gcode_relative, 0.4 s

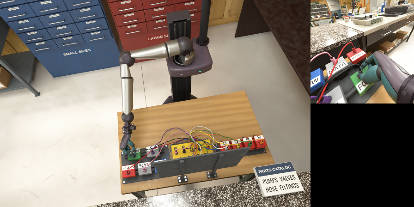R 568 -415 96, 57 37 -74, 58 -81 3, 2, tips 16 34 124, 17 58 126, 7 45 63, -10 43 56, -22 42 51. Base. Camera 1012 -174 1408, -51 -4 -86, 12 99 -12

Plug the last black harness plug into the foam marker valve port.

G91 G1 X-0.3 Y0.7 Z-5.9 A0.0 B0.0 C0.0 S0.0
